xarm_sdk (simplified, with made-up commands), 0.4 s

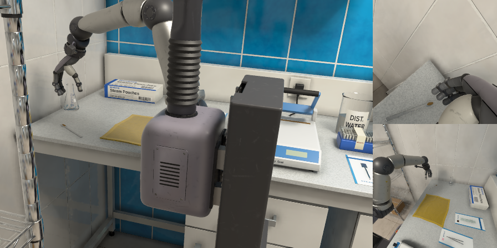R 501 -294 157, -28 0 -96, 96 0 -28, 62, tips 13 2 105, 18 76 105, 3 77 105, -10 77 102. Camera -132 692 481, 22 -91 -35, -96 -26 6
arm.set_servo_cartesian([500.6, -294.4, 156.8, -164.0, 0.0, 90.0])
arm.set_gripper_position(654)
arm.move_thumb(12.5, 2.0, 104.7)
arm.move_index(17.6, 76.4, 105.2)
arm.move_middle(3.5, 76.8, 105.3)
arm.move_ring(-10.4, 77.1, 102.2)

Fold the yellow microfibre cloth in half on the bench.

arm.set_servo_cartesian([475.4, -311.1, 150.6, -165.0, 0.1, 90.0])
arm.set_gripper_position(548)
arm.move_thumb(12.5, 7.0, 104.7)
arm.move_index(17.6, 71.9, 105.1)
arm.move_middle(3.5, 74.8, 105.3)
arm.move_ring(-10.4, 75.6, 102.2)
